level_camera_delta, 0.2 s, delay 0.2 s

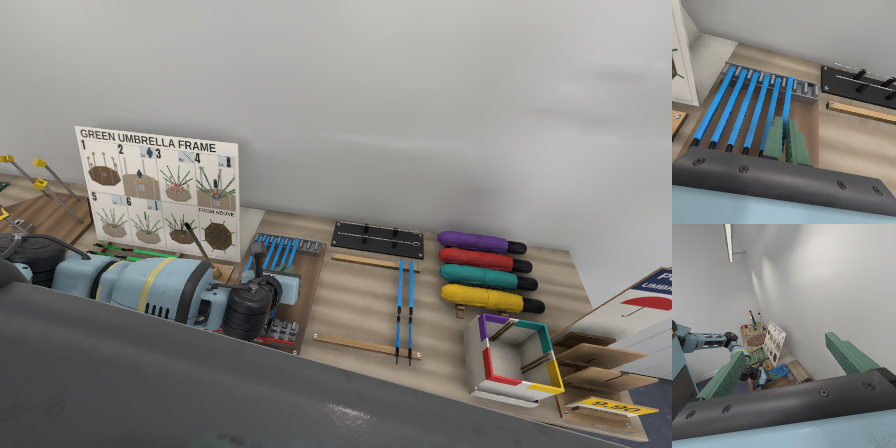R 326 100 246, -84 7 54, 54 -4 84, 110. L -116 582 359, 14 63 77, 98 0 -18, 7. Base. Head 14 49. Camera 639, 0 76 65, 100 0 0

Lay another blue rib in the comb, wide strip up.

R500500500 L500511500500500500493 E500499
